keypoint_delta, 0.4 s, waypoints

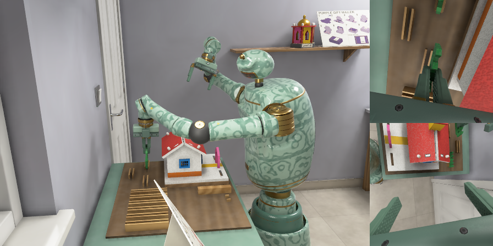R 64 279 1696, -35 88 -31, -88 -42 -22, 110. L -187 526 1404, -4 100 2, 100 3 8, 7. Base. Camera 1479, -1 28 96, 100 3 0

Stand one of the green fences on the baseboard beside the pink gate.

R500500500504502501497498499 L554390579485501512486497512 B500500500
